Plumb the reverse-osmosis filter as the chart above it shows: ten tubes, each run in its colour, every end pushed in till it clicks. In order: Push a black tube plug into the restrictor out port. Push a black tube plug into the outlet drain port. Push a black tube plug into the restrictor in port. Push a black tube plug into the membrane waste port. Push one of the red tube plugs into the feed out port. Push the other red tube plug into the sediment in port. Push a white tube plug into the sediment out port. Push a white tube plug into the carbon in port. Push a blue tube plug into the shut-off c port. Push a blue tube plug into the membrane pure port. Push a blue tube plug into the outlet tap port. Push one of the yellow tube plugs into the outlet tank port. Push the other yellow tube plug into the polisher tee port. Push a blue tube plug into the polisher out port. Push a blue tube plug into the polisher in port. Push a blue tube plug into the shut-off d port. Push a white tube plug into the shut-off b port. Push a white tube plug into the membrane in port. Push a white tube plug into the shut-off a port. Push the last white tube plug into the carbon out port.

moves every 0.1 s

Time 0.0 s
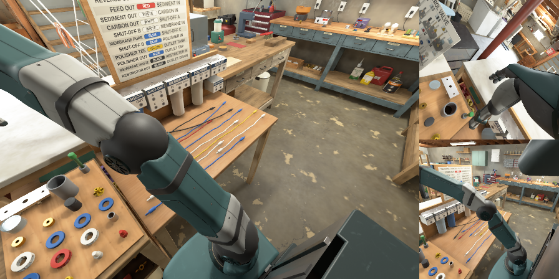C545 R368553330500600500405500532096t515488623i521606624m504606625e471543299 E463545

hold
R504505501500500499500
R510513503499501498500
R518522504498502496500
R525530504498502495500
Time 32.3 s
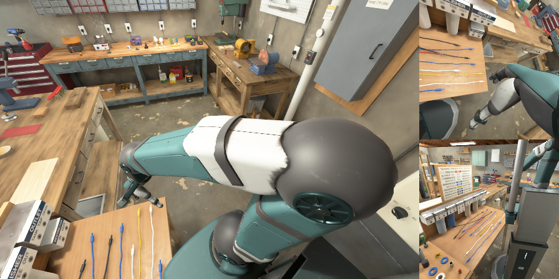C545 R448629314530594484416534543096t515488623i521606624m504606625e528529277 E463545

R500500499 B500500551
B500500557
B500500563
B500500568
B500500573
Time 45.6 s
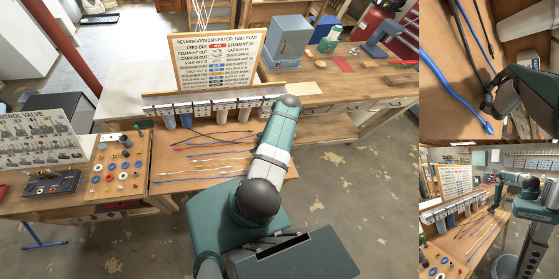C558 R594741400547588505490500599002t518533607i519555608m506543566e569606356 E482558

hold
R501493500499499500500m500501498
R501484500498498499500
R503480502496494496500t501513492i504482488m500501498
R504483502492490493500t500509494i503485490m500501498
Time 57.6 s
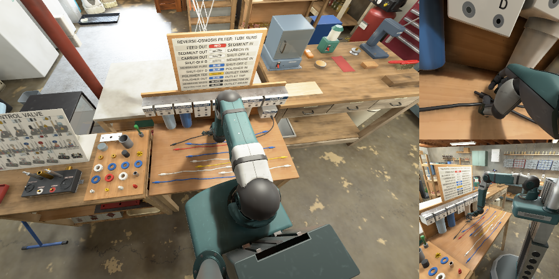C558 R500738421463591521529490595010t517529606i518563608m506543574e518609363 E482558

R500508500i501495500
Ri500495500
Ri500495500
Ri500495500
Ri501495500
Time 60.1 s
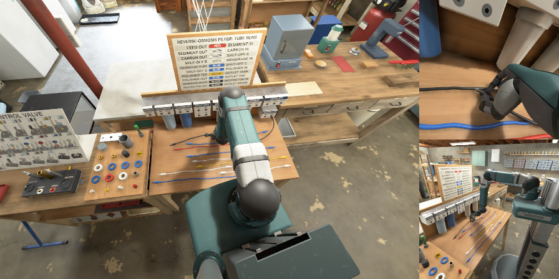C558 R506738412465593513532499595003t519531609i519554609m507545563e521604364 E482558

hold
R501500500499500500500
hold
hold
R500502500t501517489i504483488
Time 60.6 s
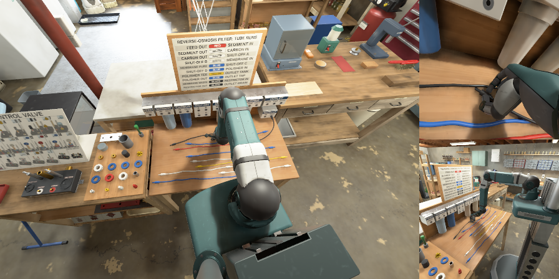C558 R507740411465593511531500595003t519531609i519554609m507545563e521605364 E482558

R500503500t500506497i501494497
R500504500t500499500i500501500
R500504500t500496500i500503500
R500504500t500494501i499505500
Rt499493499i499512499m500499505
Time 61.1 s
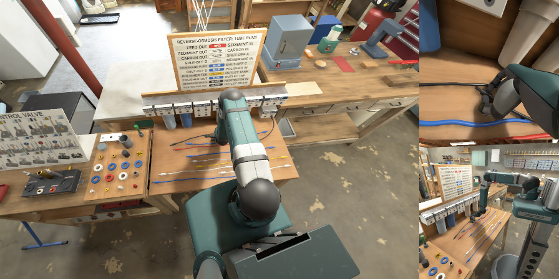C558 R507741411465593511531500595008t519528609i519556609m507545563e521606364 E482558

Rt498497497i498512498m500500506
Rt499502497i499511498m500500507
Rt499506498i500499499m500500507
Rt500506499i500497500
Rt500505500
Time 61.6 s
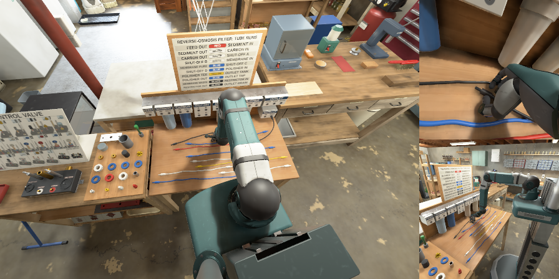C558 R507741411465593511531500595011t518529606i518565607m507544573e521607364 E482558

Ri500496501
Ri501496501
Rt500501500i501495500
Rt500502500i501494500
Rt500503500i500495500
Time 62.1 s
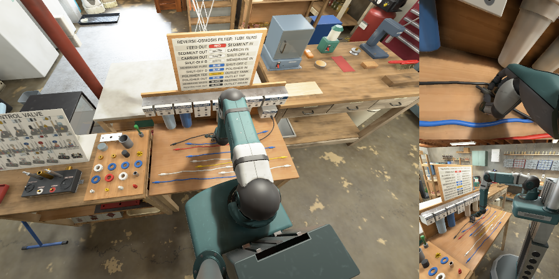C558 R507741411465593511531500595005t518532607i518560608m507544574e521607364 E482558

Ri500495500
Rt501504497i501494497
Rt501512493i502487492m500500497
Rt502518489i504482488
Rt502518489i504482488m500500497
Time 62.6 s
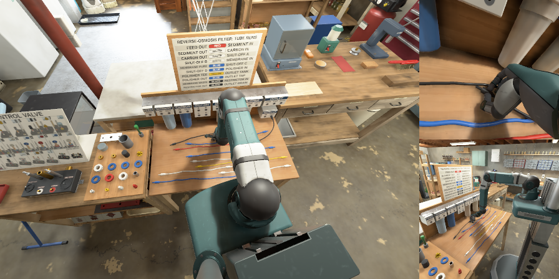C558 R507741411465593511531500595001t518535606i518557608m507544572e521607364 E482558

Rt502518489m500500497
Rt502518489m500500497
Ri504481488m500500497
Rt502518489m500500497
hold
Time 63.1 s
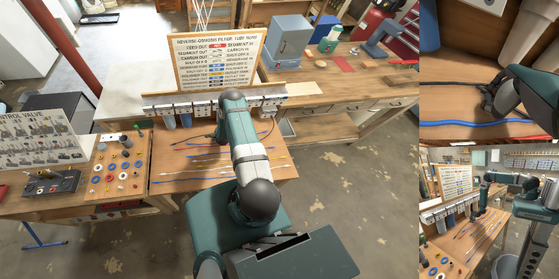C558 R507741411465593511531500595001t518535606i518557609m507544567e521607364 E482558

Rt502519489i504481487m500500497
hold
hold
R500490500t502519488m500501498
R500477499500501501500
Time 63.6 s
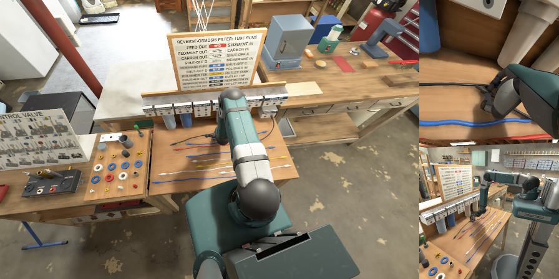C558 R507739411465593511532500595001t518535606i519557609m507544564e521605364 E482558

R505463496498503502500t502517489i504482488
R511455492496505502500t502513492i503485491m500501499
R521452492495508503500t502513493i503486492
R530453494494511503500t501515492i503485491
R536454496494513503500t502517490i504483489
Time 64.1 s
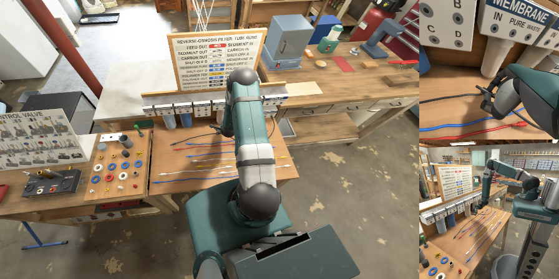C558 R517716408462592510544508589002t518535607i518557609m507546562e526582360 E482558

R538454497494513503500t502518489i504482487
R538454497494513503500t502519488i504481486
R538453497494513503500
R539454497494514504500
R540454497494514504500
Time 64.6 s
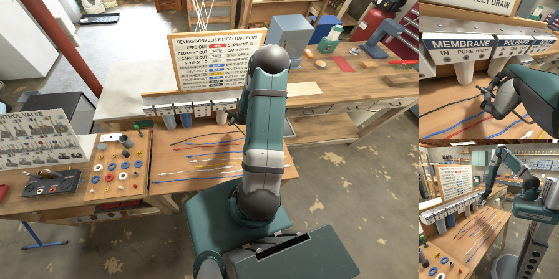C558 R535692406459590511563520575002t518535606i519557609m507546562e537560348 E482558

R542456497495514503500
R545459498495514503500
R549467499495515504500
R554475501495517504500
R559486503495517504500
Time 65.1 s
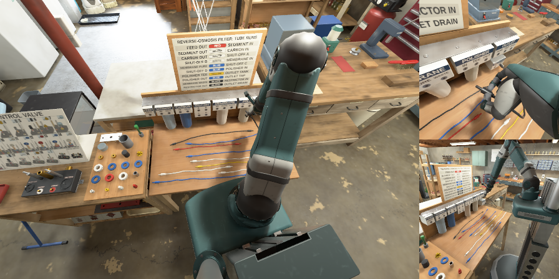C558 R559675406456589515579530553002t518535606i519557609m507546562e547547335 E482558

R561495504495517504500
R562503505496516504500
R562509506496516504500
R561511505496516504500
R561511505497515504500
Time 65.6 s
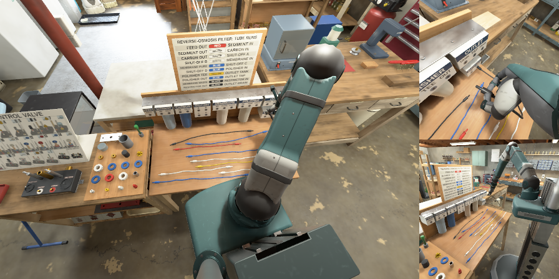C558 R589678409455587521588540526002t518535606i519557609m507546562e560553337 E482558

R560510505497515504500
R559511507497514504500
R555514514497512504500
R549517523497510504500
R533519534497506504500
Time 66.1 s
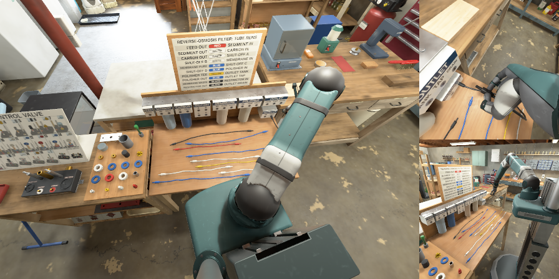C558 R616685417453585525588548504002t518535606i519557609m507546562e574570342 E482558

R517519539498503503500
R504515535
R499510525500499500500
R498505514
R499502506
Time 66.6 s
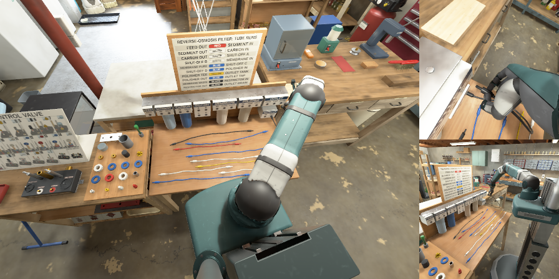C558 R618691431451584524587550503002t518535606i519557609m507546562e577589349 E482558

R499500502t502516491i503484489
Rt502511494i502488492m500500499
Rt502509495i502490494
R500500500
Rt501509495m500500501
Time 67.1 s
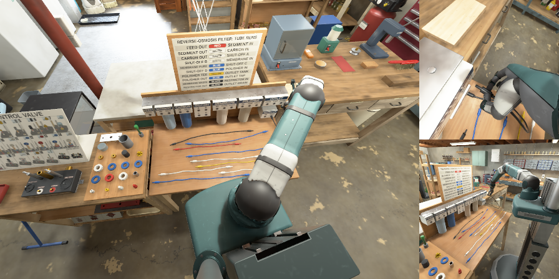C558 R617691431451584524587550503002t518535607i520557609m507546561e576589349 E482558

hold
hold
R500500506497496501500
R499500512494493502500
R499501513495494501500
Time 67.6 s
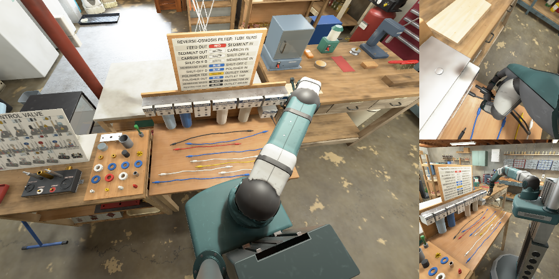C558 R617691434449584517586551506002t518535606i520557609m507546563e576595350 E482558

R499501509t502511494i501488493
R499500507500499500500t502513493i501487492
R498499507t502514492i500486490
R499499506t502513493i499487491
Rt503514492i501486491
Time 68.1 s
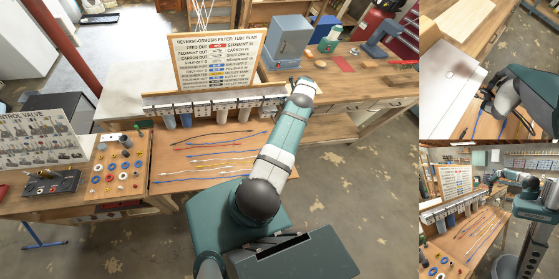C558 R617691437448584515585552507002t517535606i520557609m507546563e576602352 E482558

Rt504516491i502484489
R500500502t504518490i502483488
Rt504520488i503481486
Ri504481487
R501500502501500500500
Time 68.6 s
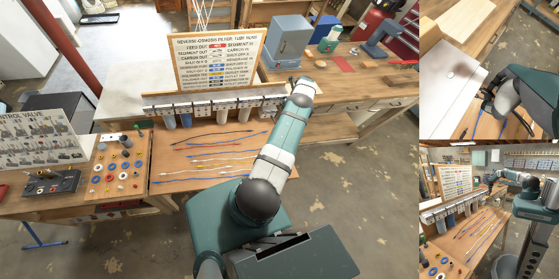C558 R617691437448584516586551507002t517535606i518557609m507546563e576602352 E482558

R501500502503502499500
R500500502506504497500
R500500502508505497500
R500500502508505497500
R501499501506503498500
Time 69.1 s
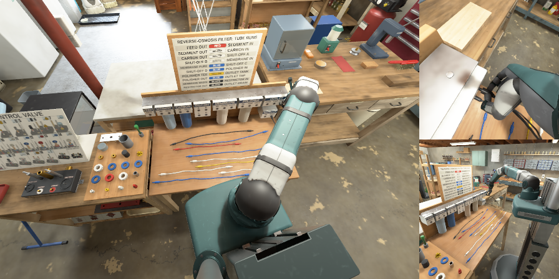C558 R616691438453584528588547507002t517535607i518557609m507546563e575593351 E482558

hold
hold
hold
R502499500
hold
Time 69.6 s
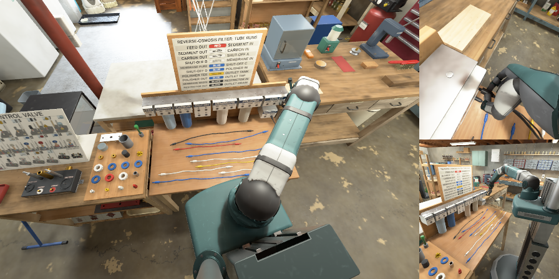C558 R617691438454584529588546507002t517535607i518557609m507546563e575592351 E482558

hold
R501499502
R501499504
R501498507500500500500
R500497508
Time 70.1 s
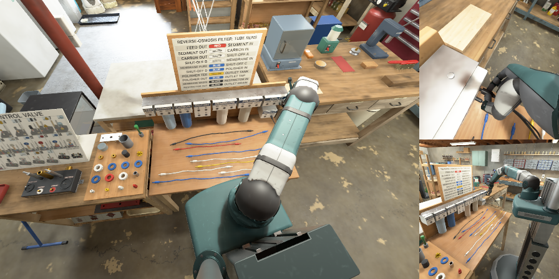C558 R616691439454584528588546507002t516535607i518557609m507546563e575593352 E482558

R500497509
R500496510
R500495511501499499500
R500495512
Rt505519488
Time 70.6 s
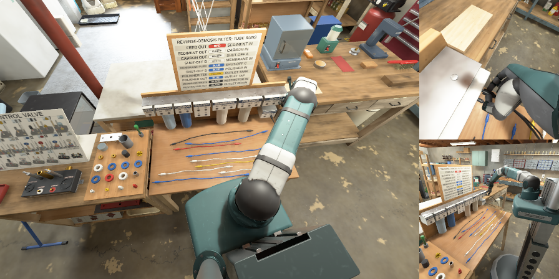C558 R616691441453584528588547508002t514535606i518557610m507546563e575595352 E482558

hold
hold
hold
R499496507
hold
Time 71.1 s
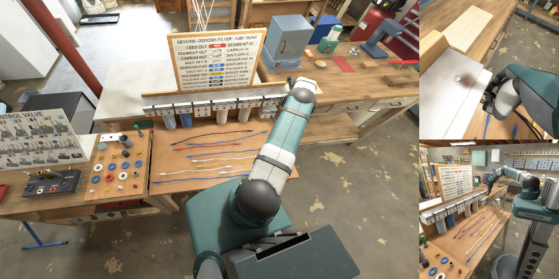C558 R616691441453584528588546508001t513535606i518557610m507546563e574595352 E482558

R500496506
R501496505
R502496505
R503498505
R502499505
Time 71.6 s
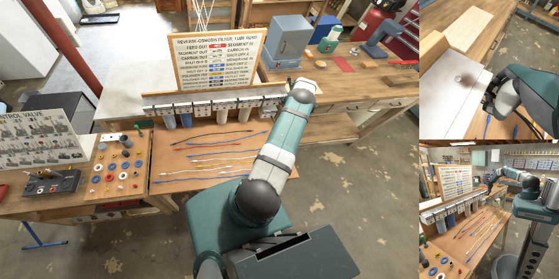C558 R616691441453584528588546508002t513535606i518557610m507546563e575596352 E482558

R502499504
R500499504
R499499504
R500498504
R501497504
hold
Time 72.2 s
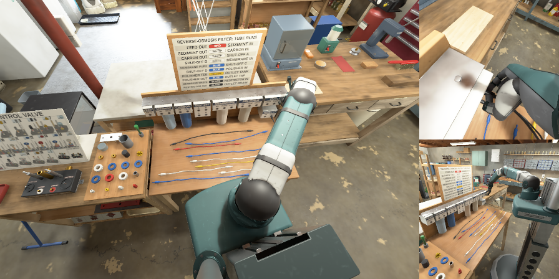C558 R616691441453584528588546508001t513535606i518557610m507546563e575596352 E482558

R501497504
hold
hold
R501497506
R501496507
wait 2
R501497505t505515492i503485490
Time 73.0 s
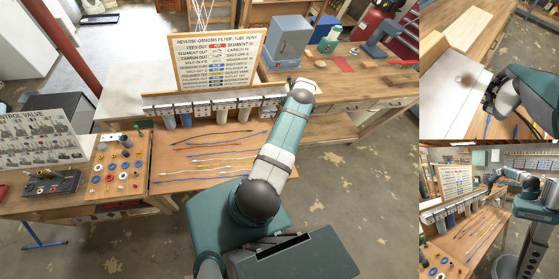C558 R616691442453584528588546508001t513535606i518557610m507546563e575597353 E482558

R501497504t502505498i501494497
R501498502t500499500i500501500
R501498500t500496500i499503500
R501498498t500495500i499505499
R502497495499501500500t500487501i498515498m500499505
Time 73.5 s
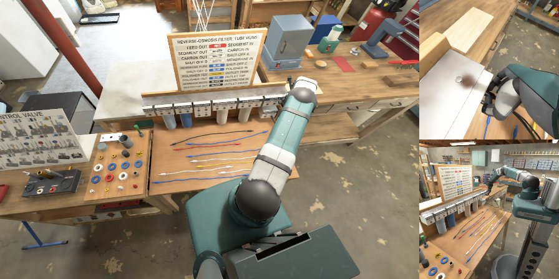C558 R616690441454584529588546508008t513531606i518561609m507546563e575595352 E482558

R506491491t503491501i499512498m500499506
R509485487500502500500t503495500i499507498m500500506
R507482477500501499500t503500499m500500506
R502483467500498498500i500499500m500499505
R498486462500491495500m499499504
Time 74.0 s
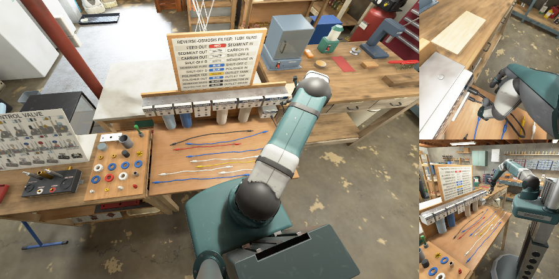C558 R619683430456585529589544509019t516524606i517571608m507544572e576582347 E482558

R494491463500483491500
R489496463500476488500m500500501
R483502464499473486500
R476511474498471486500m500500501
R471520487498471486500
